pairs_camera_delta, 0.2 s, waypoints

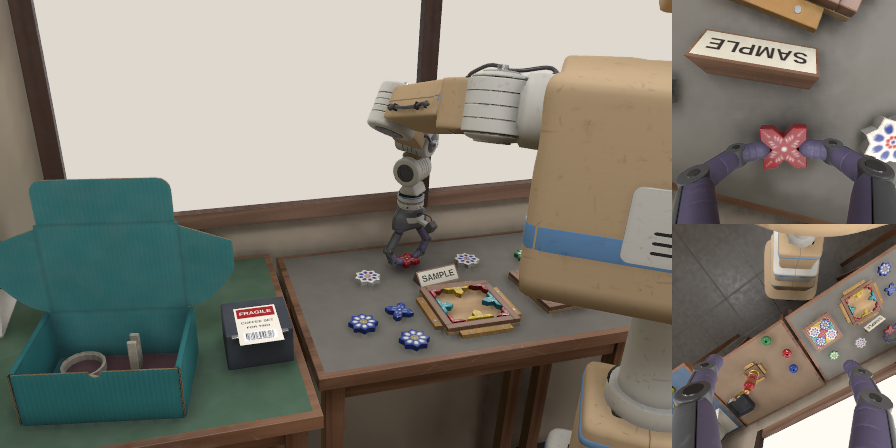R 659 -251 1058, 0 91 42, -93 -16 33, 126, tips 0 -74 146, 0 74 147. L 167 91 1495, 0 90 43, -82 25 -52, 28, tips 0 23 130, 0 -21 130. Base. Camera 732, 1 -90 -43

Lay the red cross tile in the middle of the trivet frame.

R: position x=+0 y=+0 z=+0 rotation rx=+0.1 ry=+0.0 rz=+0.1 | L: position x=+1 y=-14 z=-8 rotation rx=-0.1 ry=+0.0 rz=+0.0 grip=-15 thumb thumb_x=+0 thumb_y=-5 thumb_z=-2 index index_x=+0 index_y=+8 index_z=-3 | base forward=+0 left=+0 turn_left=+0.0
